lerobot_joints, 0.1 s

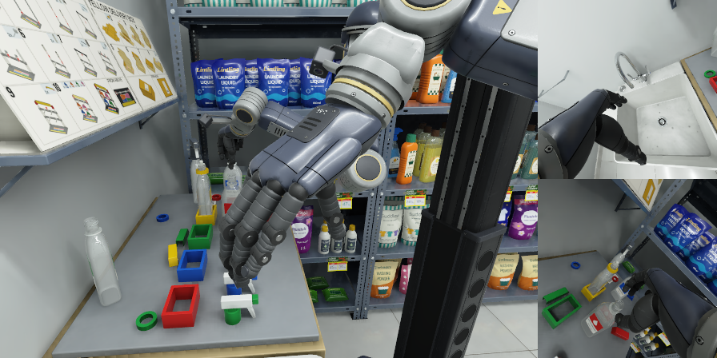R joints -47 33 68 107 -74 -82 47, 406 -399 304, 1 -24 -97, 2 -97 24, 43, tips 15 18 124, 24 75 125, 6 76 125, -10 40 66, -21 39 59. L joints 51 75 -74 108 51 -86 48, 518 198 399, 0 0 -100, -100 0 0, 96, tips 15 12 123, 21 -106 124, 4 -106 125, -13 -107 122, -28 -104 102. Torso joints 827. Base. Camera 637 416 563, -38 -85 -36, -91 41 -1
{"right_j1.pos": -46.7, "right_j2.pos": 33.5, "right_j3.pos": 68.5, "right_j4.pos": 107.0, "right_j5.pos": -73.7, "right_j6.pos": -82.3, "right_j7.pos": 47.3, "right_grip.pos": 45, "right_thumb_x.pos": 15.4, "right_thumb_y.pos": 17.5, "right_thumb_z.pos": 124.5, "right_index_x.pos": 24.0, "right_index_y.pos": 75.3, "right_index_z.pos": 125.3, "right_middle_x.pos": 6.4, "right_middle_y.pos": 75.7, "right_middle_z.pos": 124.8, "right_ring_x.pos": -10.3, "right_ring_y.pos": 40.5, "right_ring_z.pos": 66.4, "right_little_x.pos": -21.1, "right_little_y.pos": 38.9, "right_little_z.pos": 59.3, "left_j1.pos": 51.3, "left_j2.pos": 74.5, "left_j3.pos": -73.7, "left_j4.pos": 107.7, "left_j5.pos": 51.0, "left_j6.pos": -85.6, "left_j7.pos": 48.3, "left_grip.pos": 100, "left_thumb_x.pos": 15.1, "left_thumb_y.pos": 12.0, "left_thumb_z.pos": 123.1, "left_index_x.pos": 21.1, "left_index_y.pos": -105.7, "left_index_z.pos": 124.2, "left_middle_x.pos": 4.0, "left_middle_y.pos": -106.2, "left_middle_z.pos": 125.3, "left_ring_x.pos": -12.5, "left_ring_y.pos": -106.9, "left_ring_z.pos": 121.5, "left_little_x.pos": -28.1, "left_little_y.pos": -104.4, "left_little_z.pos": 102.2, "t1.pos": 827.0, "forward.pos": 0.0, "left.pos": 0.0, "turn_left.pos": 0.0}

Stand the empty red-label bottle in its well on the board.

{"right_j1.pos": -40.2, "right_j2.pos": 38.2, "right_j3.pos": 68.6, "right_j4.pos": 103.5, "right_j5.pos": -76.0, "right_j6.pos": -84.3, "right_j7.pos": 50.1, "right_grip.pos": 45, "right_thumb_x.pos": 15.5, "right_thumb_y.pos": 17.4, "right_thumb_z.pos": 124.5, "right_index_x.pos": 23.9, "right_index_y.pos": 75.4, "right_index_z.pos": 125.2, "right_middle_x.pos": 6.4, "right_middle_y.pos": 75.8, "right_middle_z.pos": 124.8, "right_ring_x.pos": -10.3, "right_ring_y.pos": 40.5, "right_ring_z.pos": 66.3, "right_little_x.pos": -20.7, "right_little_y.pos": 39.0, "right_little_z.pos": 59.5, "left_j1.pos": 51.3, "left_j2.pos": 74.6, "left_j3.pos": -73.7, "left_j4.pos": 107.7, "left_j5.pos": 51.0, "left_j6.pos": -85.6, "left_j7.pos": 48.3, "left_grip.pos": 100, "left_thumb_x.pos": 15.1, "left_thumb_y.pos": 12.0, "left_thumb_z.pos": 123.1, "left_index_x.pos": 21.1, "left_index_y.pos": -105.7, "left_index_z.pos": 124.2, "left_middle_x.pos": 4.0, "left_middle_y.pos": -106.2, "left_middle_z.pos": 125.3, "left_ring_x.pos": -12.5, "left_ring_y.pos": -106.9, "left_ring_z.pos": 121.5, "left_little_x.pos": -28.1, "left_little_y.pos": -104.4, "left_little_z.pos": 102.2, "t1.pos": 827.0, "forward.pos": 0.1, "left.pos": -0.1, "turn_left.pos": 0.0}
